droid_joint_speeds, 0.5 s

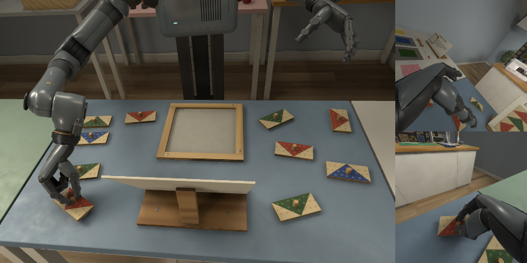R joints 31 50 -16 81 -149 66 -94, 703 -336 34, 39 33 -86, 52 -85 -9, 0, tips 16 35 124, 24 58 125, 6 44 69, -13 40 61. L joints -26 59 47 143 -125 65 -72, 461 311 270, 74 -50 -46, -52 -85 9, 96, tips 17 13 122, 29 -106 124, 6 -107 125, -18 -107 121. Torso joints 626. Camera 1103 20 620, -72 -4 -69, 1 100 -7

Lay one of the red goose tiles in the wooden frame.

[0.49, 0.07, -0.67, 0.39, -0.12, 0.78, 1.17, 1.00, 0.000, 0.000, 0.000, 0.000, 0.002, 0.000, 0.000, 0.000, -0.003, 0.000, 0.000, 0.000, 0.01, 0.01, 0.00, 0.00, 0.00, 0.01, 0.01, 0.00, 0.000, 0.000, 0.000, 0.000, 0.000, 0.000, 0.000, 0.000, 0.000, 0.000, 0.000, 0.000, -0.001]
